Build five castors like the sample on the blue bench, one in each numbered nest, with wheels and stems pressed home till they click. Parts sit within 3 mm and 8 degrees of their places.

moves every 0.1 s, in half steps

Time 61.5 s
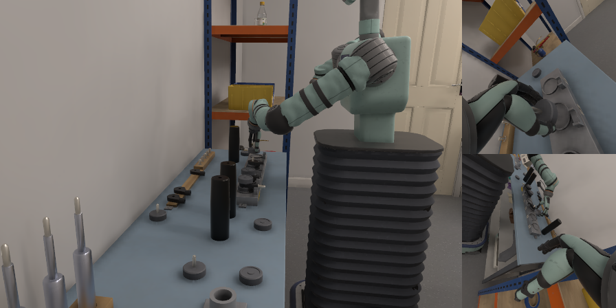C514 R598556708500600500421500439080t513492604i518584606m503587605e662472686 L528588625500600500521499402043t513490605i518435605m504434605e542542530

L504500501
Lt501482498
hold
hold
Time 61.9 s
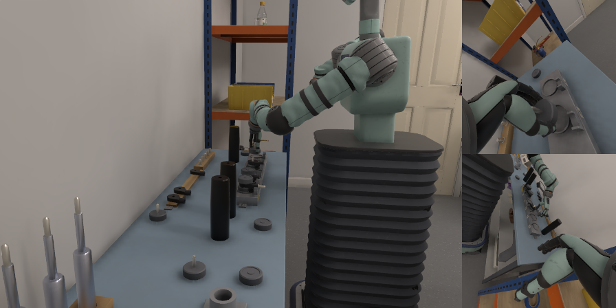C514 R598556708500600500421500439080t513492604i518584606m503587605e662472686 L528588626500600500522500402043t513490605i518435605m504434605e543542530

L502516500t501483498m500506499
L502536500
L502534498t501484498i500509499
L502522498t501485498
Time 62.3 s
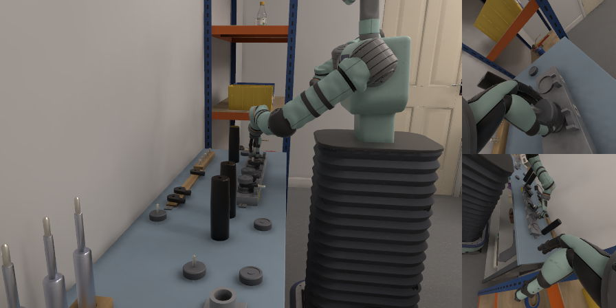C514 R598556708500600500421500439080t513492604i518584606m503587605e662472686 L528594626501600500522500402043t513490605i518435606m503434605e545544531

L502516500
L502512498
L502508498
L502504498t501486498
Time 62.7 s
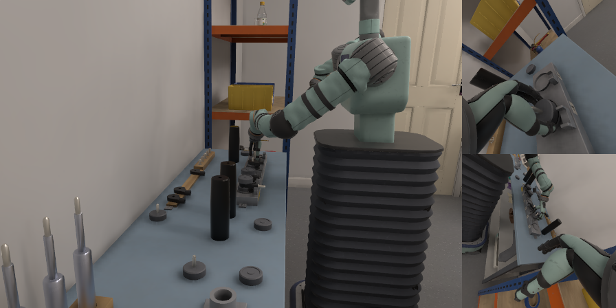C514 R598556708500600500421500439080t513492604i518584606m503587605e662472686 L528598626500600500522500402043t513490605i518435606m503434605e546545532

L502502498
Li499508499
Lt501485498
hold
Lt501484498i499509498
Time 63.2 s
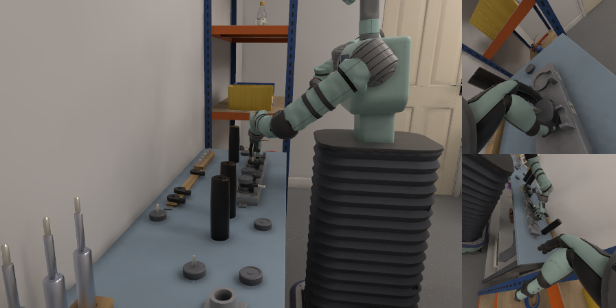C514 R598556708500600500421500439080t513492604i518584606m503587605e662472686 L529598626500600500522500402043t513490605i518435606m503434605e546546532

hold
hold
Lt501492500i500505500m500503500
Lt500501500i500500501m500501500
